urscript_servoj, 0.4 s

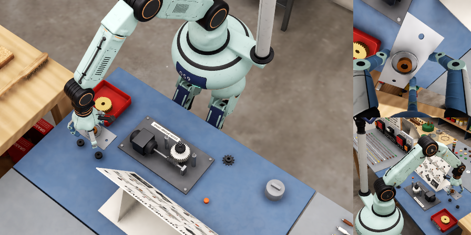R joints 11 37 92 3 42 -13, 525 -103 139, 1 0 -100, 100 0 1, 83, tips 0 -59 146, 39 24 146, -38 24 146. Torso joints 282. Base. Camera 1095 720 1711, -43 -33 -84, -60 80 0
servoj([0.1902, 0.6523, 1.6092, 0.0449, 0.7384, -0.2224])
rq_move(106)
set_thumb([0.000, -0.059, 0.146])
set_index([0.039, 0.024, 0.146])
set_middle([-0.038, 0.024, 0.146])
set_torso([0.282])
set_base([0.000, 0.000, 0.0000])

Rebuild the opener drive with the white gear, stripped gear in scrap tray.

servoj([0.0437, 0.5042, 1.8427, 0.0167, 0.6558, -0.0578])
rq_move(138)
set_thumb([0.000, -0.041, 0.146])
set_index([0.028, 0.016, 0.144])
set_middle([-0.028, 0.016, 0.145])
set_base([0.000, 0.000, 0.0001])
